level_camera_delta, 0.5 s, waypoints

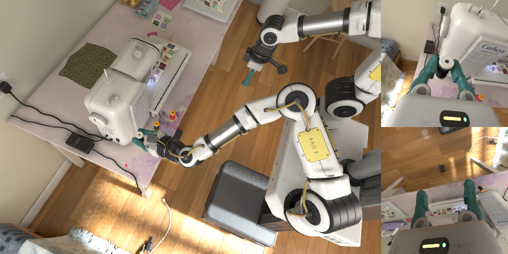R 285 634 521, 0 100 0, -39 0 -92, 72. L -83 715 296, -84 34 42, 45 0 89, 20. Camera 950, 11 90 43, 99 -12 0

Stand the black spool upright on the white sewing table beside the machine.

R500500500 L500627499500497500499
